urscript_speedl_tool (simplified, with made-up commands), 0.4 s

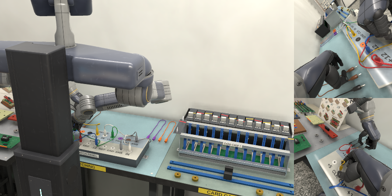R -359 725 1273, -43 90 -12, -19 4 98, 13, tips 15 27 124, 15 66 125, 6 43 74, -10 41 64, -22 39 58. L -310 742 1455, 0 100 0, -96 0 27, 6, tips 18 -32 107, 18 -62 108, 7 -44 74, -10 -40 66, -22 -39 59. Base. Camera 787, 0 39 92, 100 -1 0

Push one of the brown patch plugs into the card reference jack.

right: speedl(in_tool([0.009, -0.004, -0.063, 0.00, 0.00, 0.00]), a=5)
right: rq_move(222)
right: set_thumb([0.000, 0.000, 0.000])
right: set_index([0.000, 0.000, 0.000])
right: set_middle([0.000, 0.000, 0.000])
right: set_ring([0.000, 0.000, 0.003])
right: set_little([0.000, 0.000, 0.002])
left: speedl(in_tool([-0.001, -0.004, 0.002, 0.00, 0.01, -0.02]), a=5)
left: rq_move(239)
left: set_thumb([0.000, 0.000, 0.000])
left: set_index([0.000, 0.000, 0.000])
left: set_middle([0.000, 0.000, 0.000])
left: set_ring([0.000, 0.000, 0.000])
left: set_little([0.000, 0.000, 0.000])
set_base([0.000, 0.000, 0.000])
